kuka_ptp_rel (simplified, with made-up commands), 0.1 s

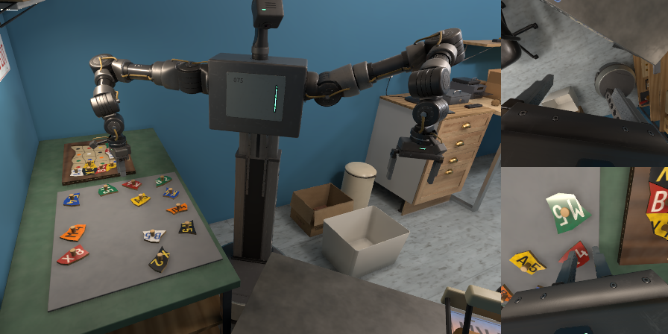R joints 80 99 -104 132 -70 -15 -15, 223 -523 67, 0 0 -100, -71 -70 0, 30. L joints -12 118 6 120 -69 19 129, 360 522 257, 0 0 -100, 0 -100 0, 110. Torso joints 792. Base. Camera 1286 155 718, -88 -12 -46, -16 99 4

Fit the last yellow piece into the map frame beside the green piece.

R: PTP_REL {A1 -0.08, A2 -4.74, A3 0.88, A4 1.08, A5 -1.53, A6 -0.45, A7 6.07}
